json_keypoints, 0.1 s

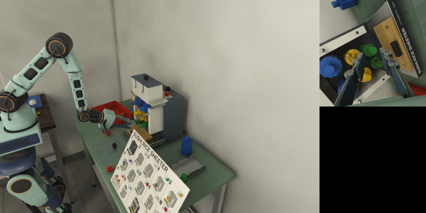R 551 -144 157, 86 -8 -51, -48 21 -85, 37. Base. Camera 148 -1110 841, 47 74 -48, 84 -54 0
{"arm": {"points": [447.9, -135.2, 218.2, 564.8, -150.4, 181.6, 537.0, -138.2, 132.9]}, "base": [0.0, 0.0, 0.000]}

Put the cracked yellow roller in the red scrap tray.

{"arm": {"points": [447.3, -140.4, 207.6, 568.7, -154.4, 190.7, 549.5, -140.0, 138.5]}, "base": [0.0, -0.2, 0.000]}
